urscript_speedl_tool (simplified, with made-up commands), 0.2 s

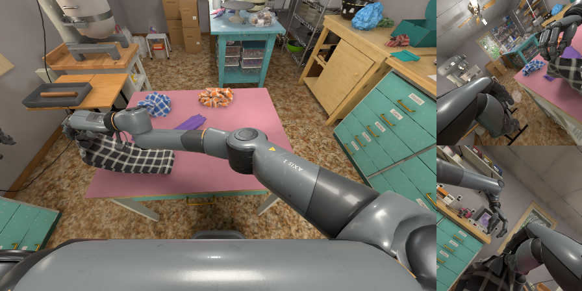R -464 376 305, -73 68 -2, -68 -74 -2, 0, tips 15 45 121, 24 58 124, 6 59 125, -13 52 121. L -663 366 251, 5 97 25, -15 25 -96, 30, tips 17 -23 123, 26 -70 125, 6 -70 125, -15 -70 121. Base. Head 0 54. Camera 701, 0 81 58, 100 0 0

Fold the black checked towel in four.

right: speedl(in_tool([-0.001, 0.001, 0.003, 0.00, 0.00, 0.00]), a=5)
right: rq_move(255)
right: set_thumb([0.000, 0.000, 0.000])
right: set_index([0.000, 0.000, 0.000])
right: set_middle([0.000, 0.000, 0.000])
right: set_ring([0.000, 0.000, 0.000])
left: speedl(in_tool([0.000, 0.000, 0.000, 0.00, 0.00, 0.00]), a=5)
left: rq_move(174)
left: set_thumb([0.000, 0.000, 0.000])
left: set_index([0.000, 0.000, 0.000])
left: set_middle([0.000, 0.000, 0.000])
left: set_ring([0.000, 0.000, 0.000])
set_base([0.000, 0.000, 0.00])
set_head([0.00, 0.00])
